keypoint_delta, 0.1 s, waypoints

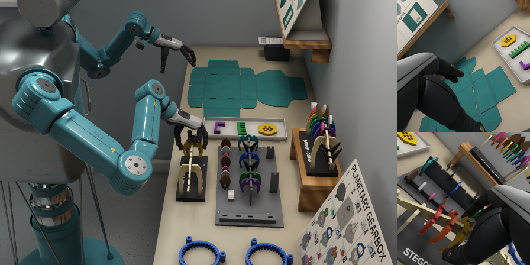R -22 899 1320, 9 100 -3, 99 -9 -5, 38, tips 16 11 125, 15 83 125, 6 45 63. L -80 826 1734, 20 98 2, -97 21 -11, 96, tips 15 12 123, 21 -106 124, 4 -106 125. Base. Camera 1013, 0 54 84, 100 0 0

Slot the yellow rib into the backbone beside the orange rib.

R500501500514498499486501501t500507500i500493500m500500501 L500500500499501500499501500 B500500500
